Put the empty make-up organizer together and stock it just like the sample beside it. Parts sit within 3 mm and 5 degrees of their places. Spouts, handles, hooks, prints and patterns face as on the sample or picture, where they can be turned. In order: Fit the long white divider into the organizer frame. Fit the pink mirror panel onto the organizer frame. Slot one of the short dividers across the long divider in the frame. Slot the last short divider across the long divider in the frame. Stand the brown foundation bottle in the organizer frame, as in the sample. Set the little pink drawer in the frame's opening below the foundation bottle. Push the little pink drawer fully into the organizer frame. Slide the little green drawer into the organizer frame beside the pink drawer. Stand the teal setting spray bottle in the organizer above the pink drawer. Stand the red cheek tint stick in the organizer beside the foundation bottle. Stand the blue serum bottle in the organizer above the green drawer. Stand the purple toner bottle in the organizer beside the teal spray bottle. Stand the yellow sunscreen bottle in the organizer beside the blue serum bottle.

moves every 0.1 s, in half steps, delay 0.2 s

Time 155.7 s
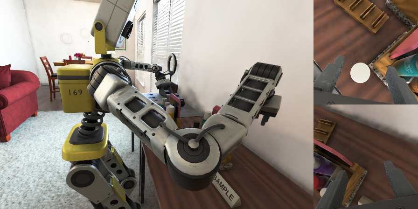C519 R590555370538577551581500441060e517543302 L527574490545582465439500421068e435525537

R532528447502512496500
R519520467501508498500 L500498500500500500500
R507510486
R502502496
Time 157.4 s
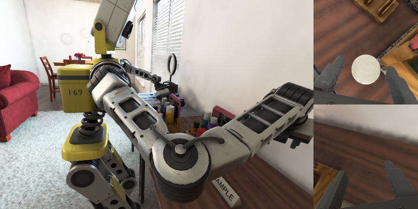C519 R601562353546574548572500430060e513544298 L527591491545582465440500420068e437528537

L500498500500500500468
hold
hold
hold
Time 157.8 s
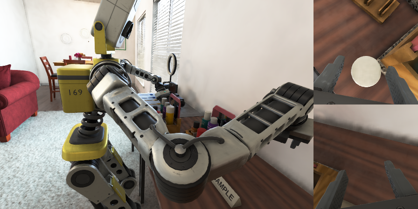C519 R601562353546574548572500430060e513544298 L527591491545582465440500420066e438528537

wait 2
L500488500
L500476500
L503460499
L500450500
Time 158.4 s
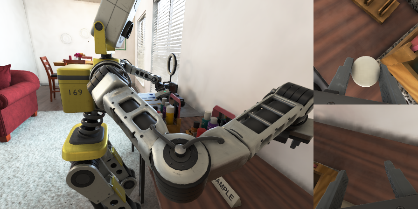C519 R601562353546574548572500430060e513544298 L527591491545582465440500420041e438528537

L500436500
L501424498
L504408493
L508398484e513474497
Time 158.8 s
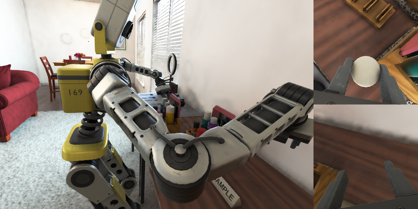C519 R601562353546574548572500430060e513544298 L527581491545582465440500420041e436527537

L517396466e535466498
L524404449500498500500
L531416435
L536426424
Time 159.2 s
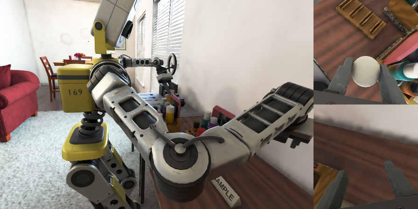C519 R601562353547574548572500430060e513544298 L529560487545582465440500420041e440521537

L541438415499498497500
L544446410
L543456407
L545462404500498500500e588452451
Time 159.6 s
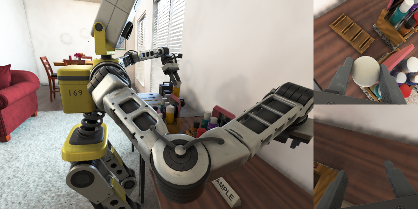C519 R601562353547574548572500430060e513544298 L537544472546582466441500419041e456514534

L546470402e586454441
L546474400e580460435
L546480402e577468429
L548482401499498497500e571470422
